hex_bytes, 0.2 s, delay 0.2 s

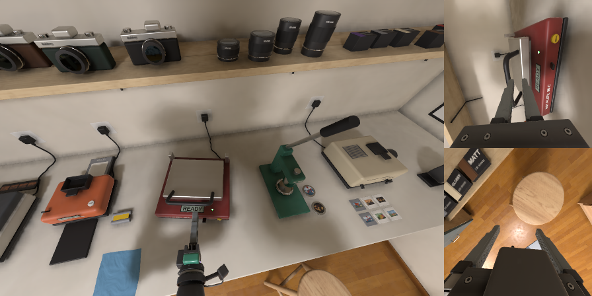R 425 801 -151, 0 100 0, 81 0 -59, 80. L -90 543 123, -8 28 96, -1 96 -28, 17. Base. Head 36 52. Camera 1541, 0 79 61, 100 0 0

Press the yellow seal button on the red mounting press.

8008008008008008000009309758147EA8587FAFFF800800800800800
